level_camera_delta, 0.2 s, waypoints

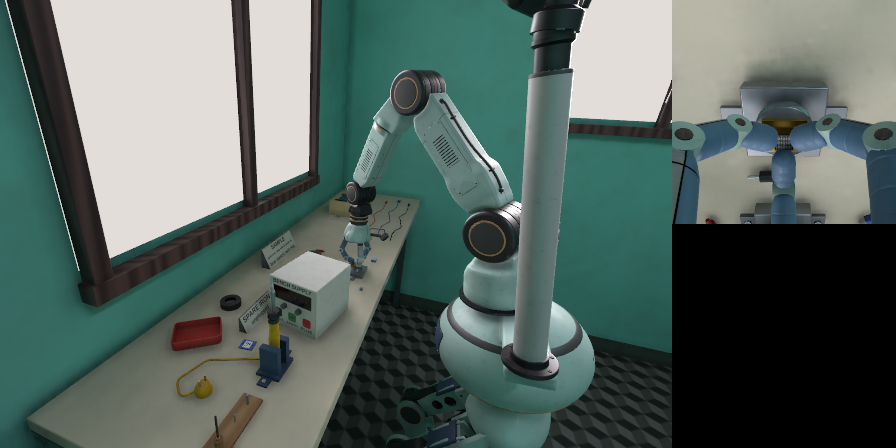R 90 526 1002, 0 100 -1, -76 0 -65, 12, tips 0 -14 133, 12 7 133, -12 6 133. Base. Camera 1343, 1 36 93, 100 -4 0

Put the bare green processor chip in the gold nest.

R500503500500500500488t500504498i495497497m505497497
